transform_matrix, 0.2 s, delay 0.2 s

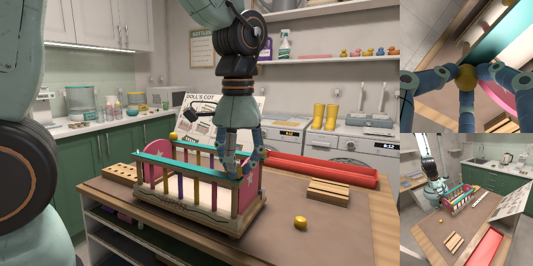R 313 -149 170, 0 0 -100, 98 19 0, 21, tips 0 -19 146, 16 11 146, -15 9 146. Base. Camera -91 -329 354, 81 54 -24, 55 -84 -1
matrix: -0.188 0.982 0.005 0.313 0.982 0.188 -0.003 -0.149 -0.004 0.004 -1.000 0.170; gripper: 0.021; thumb: 0.000 -0.019 0.146; index: 0.016 0.011 0.146; middle: -0.015 0.009 0.146
base: 0.000 0.000 0.000

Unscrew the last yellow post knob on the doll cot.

matrix: -0.890 0.455 0.005 0.312 0.455 0.890 0.001 -0.148 -0.004 0.004 -1.000 0.171; gripper: 0.006; thumb: 0.000 -0.006 0.141; index: 0.003 -0.004 0.136; middle: 0.000 0.001 0.137
